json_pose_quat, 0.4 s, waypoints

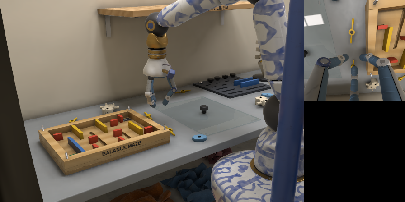R 417 178 89, 3 0 -100, 58 81 2, 32, tips 0 -24 146, 21 12 146, -21 12 147. Base. Camera -449 739 433, 81 -50 -32, -54 -84 -3
{"arm": {"position": [0.417, 0.178, 0.089], "rotation": [0.016, 0.306, 0.952, 0.006], "gripper": 0.032, "thumb": [0.000, -0.024, 0.146], "index": [0.021, 0.012, 0.146], "middle": [-0.021, 0.012, 0.147]}, "base": [0.000, 0.000, 0.000]}

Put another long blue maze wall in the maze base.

{"arm": {"position": [0.442, 0.029, 0.087], "rotation": [0.038, 0.441, 0.896, 0.015], "index": [0.021, 0.012, 0.147]}}
